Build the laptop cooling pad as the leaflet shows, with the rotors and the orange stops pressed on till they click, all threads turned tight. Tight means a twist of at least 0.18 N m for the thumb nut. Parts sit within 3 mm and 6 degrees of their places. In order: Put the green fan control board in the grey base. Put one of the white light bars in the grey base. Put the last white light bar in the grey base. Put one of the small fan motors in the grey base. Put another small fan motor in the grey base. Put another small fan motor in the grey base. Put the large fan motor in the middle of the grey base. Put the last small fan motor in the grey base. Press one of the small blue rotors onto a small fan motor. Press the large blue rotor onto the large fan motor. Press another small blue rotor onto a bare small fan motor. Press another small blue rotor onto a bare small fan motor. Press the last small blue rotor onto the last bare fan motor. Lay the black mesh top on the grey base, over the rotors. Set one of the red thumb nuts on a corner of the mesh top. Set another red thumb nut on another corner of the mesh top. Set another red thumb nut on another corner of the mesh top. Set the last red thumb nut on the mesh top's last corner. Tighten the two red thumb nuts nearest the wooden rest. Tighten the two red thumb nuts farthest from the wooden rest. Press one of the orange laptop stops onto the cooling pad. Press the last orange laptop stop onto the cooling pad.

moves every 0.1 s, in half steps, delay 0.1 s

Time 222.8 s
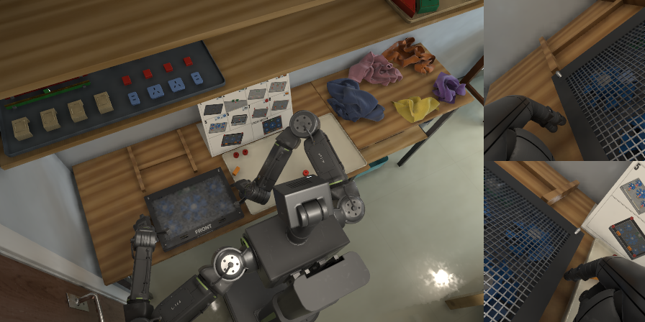C562 R510829386494599490458507590042t523507603i523594602m505530560r492528557l483528551e563740415 L425829350508600503550498413081t512511603i520412605m505410605r491467555l482467550e442774255

R488508496i501500500 L513498506e499506503
R490502495t506505499i501500500 L512494504t501500500
R492484494508502499500t506505499e482484485 L509480501504500499500
R494472496511502500500e485474482 L507472502506502500500t504500500
R496472495t506502499 L506476500506502500500t506501500
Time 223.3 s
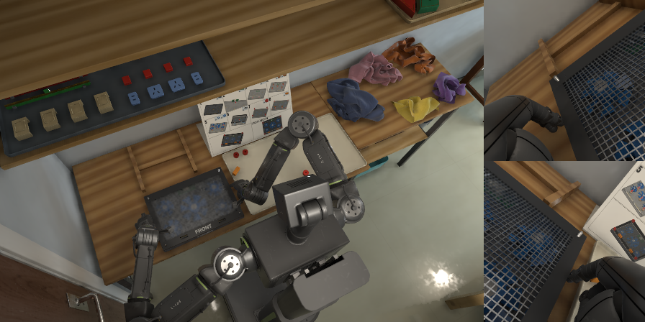C562 R508829386495599491459506591041t518508604i519594602m505530560r492528557l483528551e561740414 L426828351508600503550498413081t509510603i518412605m505410605r491467555l482467550e442774255

Rt507500499 Lt507501500i503498499
Ri503502499 L506494500t503500500
Rt504502500i504500500 Lt499500500
Li505497499
R502498499t500502500 Li507497499
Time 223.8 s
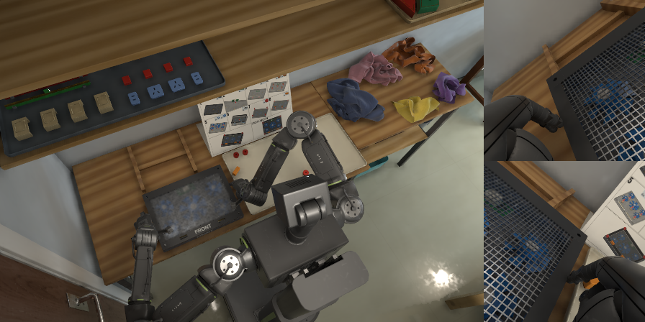C562 R507825386495600495460503591039t524510603i519593603m505530560r492528557l483528551e560737412 L426825351508600505550500413081t514511603i516413605m505410605r491467555l482467550e443775254

Li506496499
Li506497499
Li507498499
Li507498499
Li507498499
R499500498497498499500i504502499 L505498502499502498500i507498499
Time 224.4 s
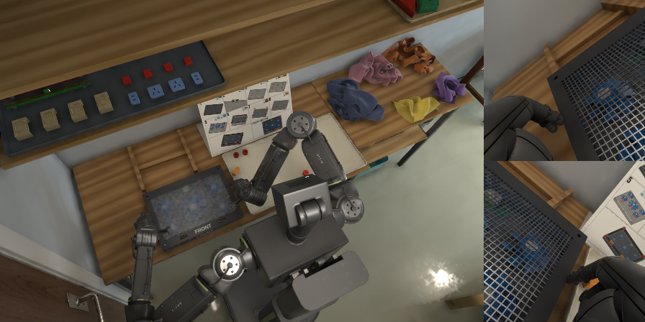C562 R507825386495600495460503592037t524512603i518592603m505530560r492528557l483528551e560737412 L426825351508600505550500414081t513511603i519411604m505410605r491467555l482467550e443775254

L505500502497502499500i507499500
R499502498497498499500 L505500502497502499500i507499500
hold
R502500499498498501500 L507498502499502498500
L507498502
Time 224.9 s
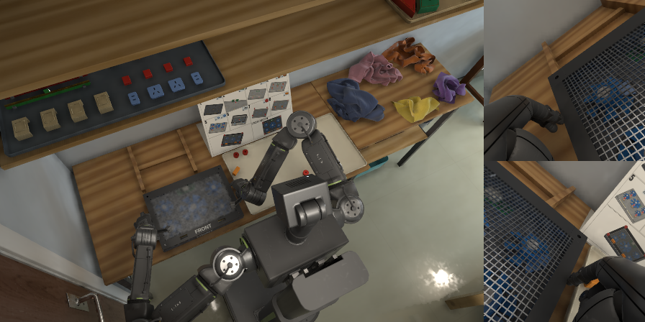C562 R507826386496600494460504592036t524512603i517591603m505530560r492528557l483528551e560737413 L426825351509600504551498414081t513511603i520410604m505410605r491467555l482467550e442775254

R502500499497498499500 L505500502
R500500500497496499500 L505500502497504499500
R500502500496498499500 L505502502496504499500
R500502500493498498500 L505502502495504498500
R500504500493498498500 L505504502494504496500i507500500
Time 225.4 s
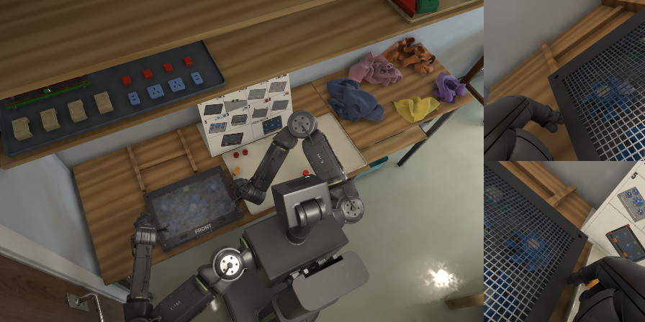C562 R507826386497600492460506591036t524512603i517591603m505530560r492528557l483528551e561737413 L426826351510599502551497414081t513511603i520410604m505410605r491467555l482467550e441774255

R500506500492498496500 L505504502494502496500
R500506500 L504506505494502496500
R500506500495498498500 L506506504495502498500
L505504502
Rt500501500 Li506501500
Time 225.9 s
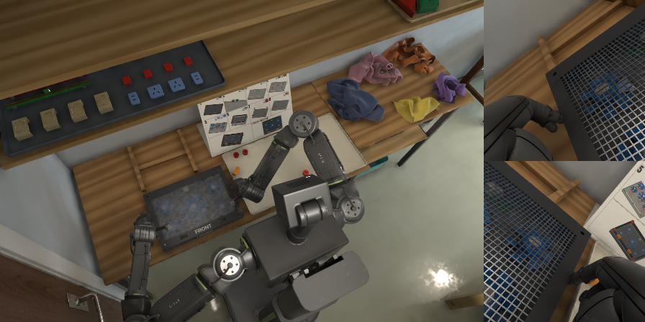C562 R507826386498599488460510591037t524512603i517592603m505530560r492528557l483528551e562738414 L426826351512599498551492414081t513511603i520410604m505410605r491467555l482467550e439773257

Rt501502500
hold
Rt501503500
Li505502500
hold
hold
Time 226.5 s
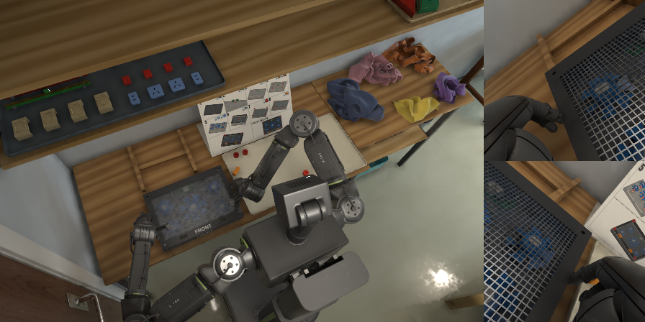C562 R507827386498599487460511591037t524512603i517592603m505530560r492528557l483528551e562738414 L426827351512599498551492414081t513511603i520410604m505410605r491467555l482467550e439773257

Li505504502
Li504505502
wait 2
Li504505501
Li504505501
Li504506501
Li504507502
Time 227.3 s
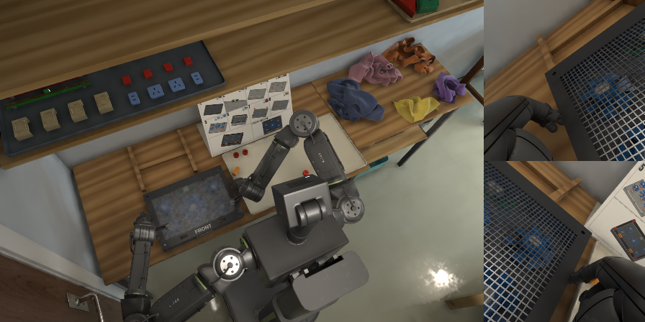C562 R507827386499599487460511591037t524512603i517593603m505530560r492528557l483528551e562738414 L426827351512599498551492414081t513511603i520412604m505410605r491467555l482467550e439773258

Li503508502
Li503508502
Li503508502
Rt501503500 L508498499500504500500i503509502
Li504509502
Li504509502
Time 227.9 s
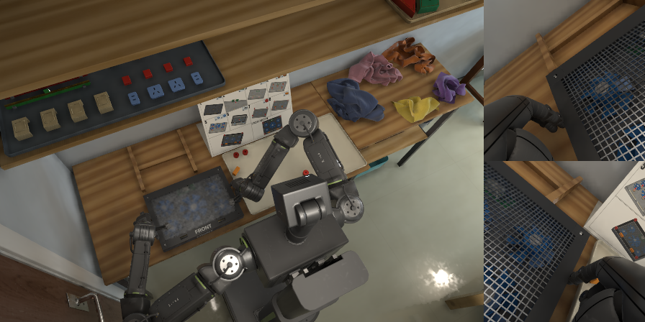C562 R507827386499599486460512591035t525513603i518592603m505530560r492528557l483528551e562738414 L426827351512599497551491414081t513511603i519416605m505410605r491467555l482467550e439773258

hold
hold
Li504509502
hold
Li504508501
hold
Li504506501
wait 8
Li505506501
L506500500
R504500499 L506500498
R506500500 L504500499
L503500497
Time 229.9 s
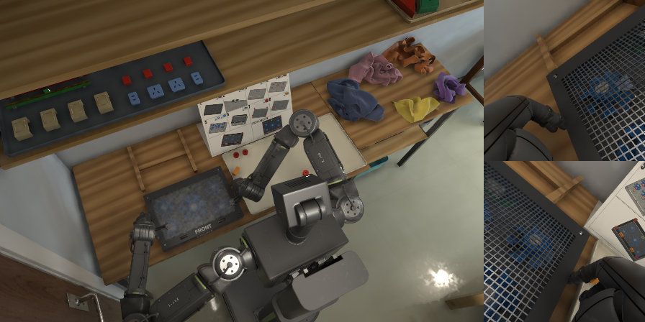C562 R507827386499599486460512591035t525513603i518592603m505530560r492528557l483528551e562738414 L426827351512599497551492414081t513511603i520418606m505410605r491467555l482467550e439773258

R507502502 L503502497i504506501
R509502501 L501502497i503506501
R509502501 L501500497
R509500501500498500500 L499500496i501505501
R510500503t500501500i501501500 L498500494i501504501
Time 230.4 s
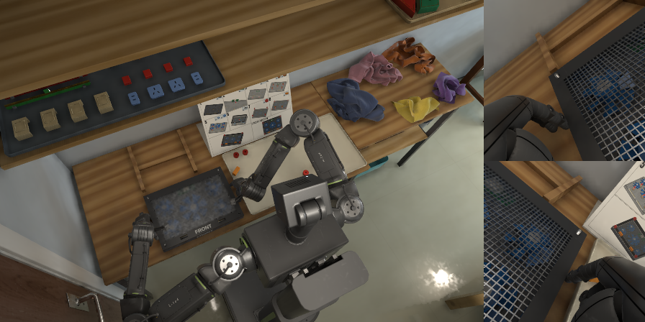C562 R508827387499599486460512591034t526515603i521593603m505530560r492528557l483528551e563738415 L425827351512599497550491414081t513511603i522420606m505410605r491467555l482467550e439773257

R512498504t501502500i501499501 L495498493
R512498504i500497501 L494498494i500502500
Li498496499
Li498489498
Li498489498
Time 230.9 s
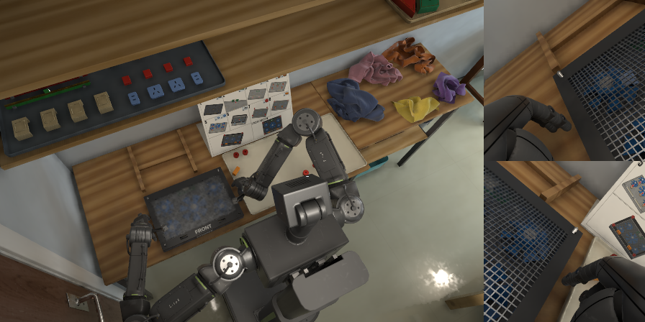C562 R510827387499599486459512591029t527517603i521587605m505530560r492528557l483528551e565738415 L424827350513599497549491414081t513511603i522421607m505410605r491467555l482467550e440773257

Li499493498
hold
hold
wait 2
Li500497499
hold
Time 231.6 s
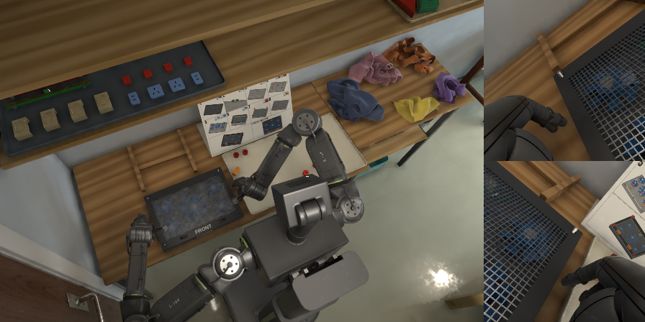C562 R510827387499599486459512591028t527517603i521587605m505530560r492528557l483528551e565738415 L423827350513599497549491413081t513511603i520414605m505410605r491467555l482467550e440773257

hold
hold
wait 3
R502492499t486498502i499495500m500514533r500506499l499504499 L502492499
R504484499i499489501m501534545 L502484499
R504472499i499490500 L502472499
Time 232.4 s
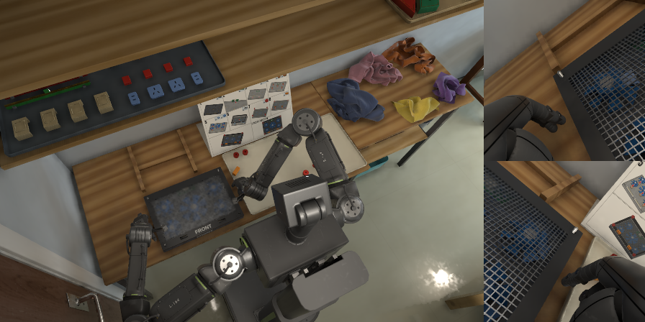C562 R510827387499599486459512591028t524517603i521586605m504529569r492529556l483530550e565738415 L423827350513599497549491413081t513511603i520411604m505410605r491467555l482467550e440773257

R504464501e515470495 L504462499
R508458510501494502500i500494499m500507502 L504452499
R512458523501486502500i500490500 L503442501
R524466545501474504500i500489500 L504424518500502500500
R534476562504464505500t500507499i499500500m500497499 L506414542501506502500
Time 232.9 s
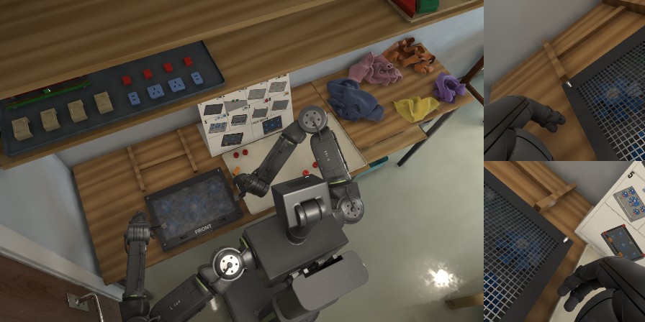C562 R511820389499599487456512589039t513515605i520570606m505563605r492534556l482532550e570732415 L423819350512599497550491414081t513511603i520411604m505410605r491467555l482467550e440773256

R541486575505456507500t499500500i500498500m500500501e615490521 L508430578501512504500
R545492580505452507500t500499500i500497500m500501501e620498515 L507458606502516506500
R548496576504450505500t500497500m500501500e629518516 L507482623505518507500
R550498571504450505500e634540515 L509494628505520507500
R553498566504452505500e632552509 L510498632505520507500
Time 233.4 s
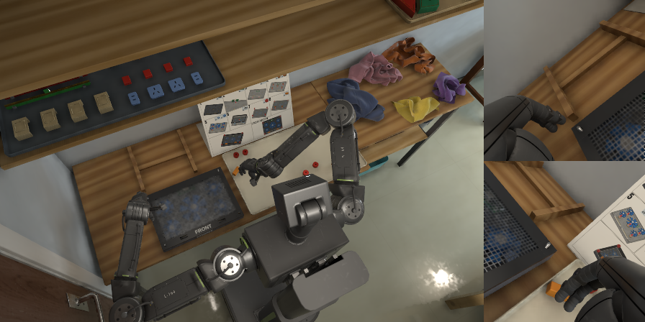C562 R519817404499599489431508572035t513516604i520564606m505563606r492534556l482532550e594731419 L424807366510599497542493410081t513511603i520411604m505410605r491467555l482467550e430766271

R555500561506452504500e623556499 L510498632505520507500
R558500556506452504500e613548490 L510500632505520509500e475456629
R560500551506450504500e603542481 L510500632505520509500e484460629
R563500546504450505500e596542477 L509500630505518509500e496466628
R565500541504452505500e588546473 L509500624505518507500e503476624
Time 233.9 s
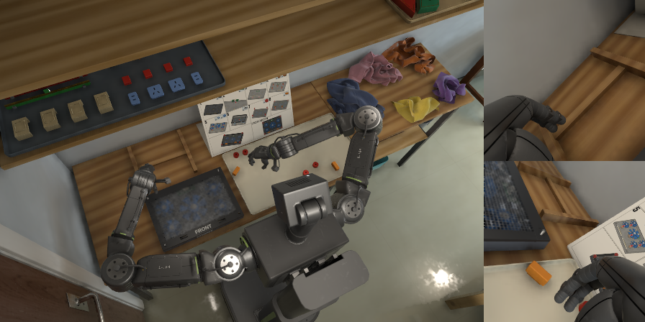C562 R530817417500600491410504543035t513516604i520563606m505563605r492534556l482532550e620741419 L426807395505600498528497404081t513511603i520411604m505410605r491467555l482467550e423756298

R568498536506452504500e581554472 L507500604505514507500e509484605
R569498529506450504500e576554469 L504500579504512505500
R572498524505450502500 L503500545
R574498517505450502500 L501500521
R576498512504450501500
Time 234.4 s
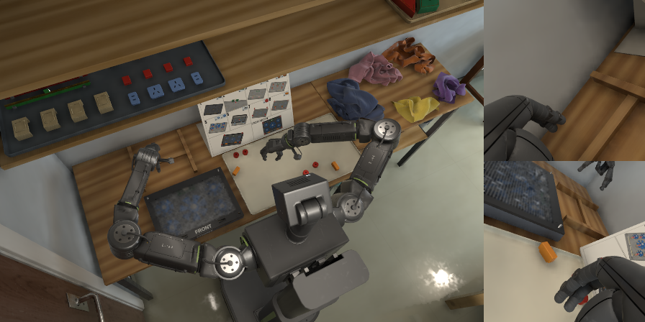C562 R544817425499600494400500508035t513516604i520563606m505563605r492534556l482532550e638752412 L427807415501600499518499402081t513511603i520411604m505410605r491467555l482467550e425752318

R579500508504448501500 L500500500501500502500
R582500503504448501500
R584500498503448501500
R586498491504450501500
R588502486504450499500
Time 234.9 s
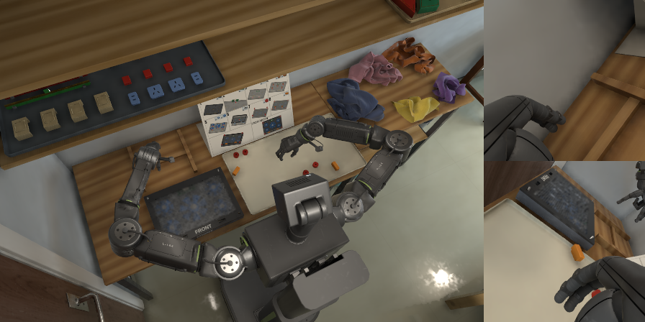C562 R561817427499600497404498472035t513516604i520563606m505563605r492534556l482532550e648758404 L427807416500600500518500402081t513511603i520411604m505410605r491467555l482467550e425752319

R591508483504450499500
R587520482503452497500
R569534486503462497500
R547544490501472497500
R526536495
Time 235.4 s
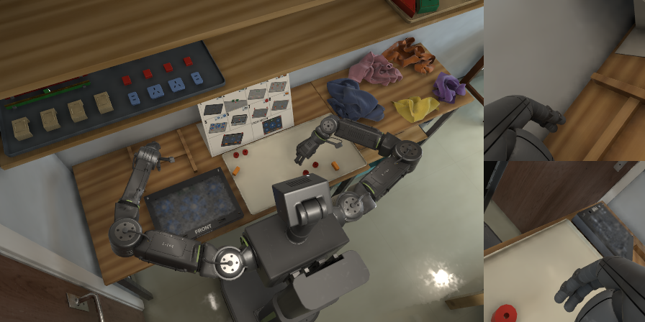C562 R579820424499600500419499441035t513516604i520563606m505563605r492534556l482532550e655762397 L427807416500600500518500402081t513511603i520411604m505410605r491467555l482467550e425752319

hold
hold
R501500497
hold
hold
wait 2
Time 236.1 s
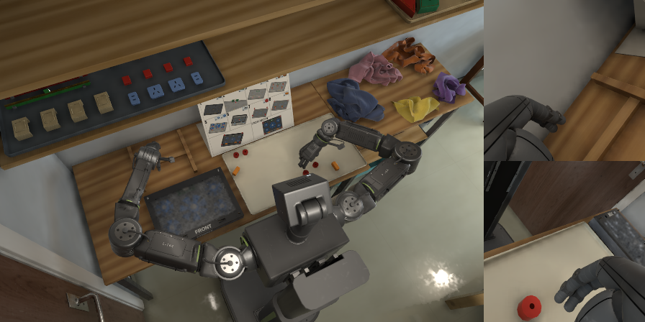C562 R583824423500600500423500436035t513516604i520563606m505563605r492534556l482532550e655762397 L427807416500600500518500402081t513511603i520411604m505410605r491467555l482467550e425752319

R499500496 L497498497
hold
hold
R499498498 L499500498
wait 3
R501504491500506500500
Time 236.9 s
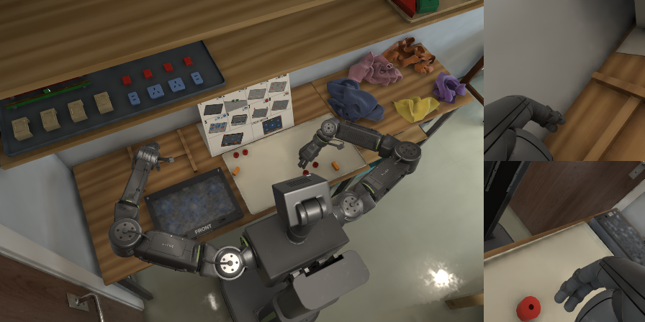C562 R582824423500600500423500436035t513516604i520563606m505563605r492534556l482532550e655762397 L427807416500600500518500402081t513511603i520411604m505410605r491467555l482467550e425752319

R502512480500512500500
R505526466502518499500
R504536458502522499500
R503544467500518500500
R502544480
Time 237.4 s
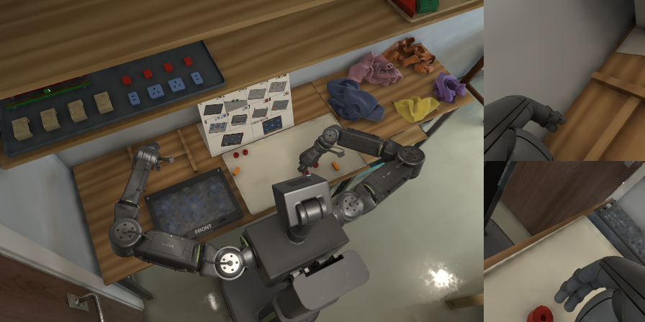C562 R583829418500600500417501445035t513516604i520563606m505563605r492534556l482532550e658764393 L427807416500600500518500402081t513511603i520411604m505410605r491467555l482467550e425752319

R502530493
R501516497
hold
hold
hold
hold
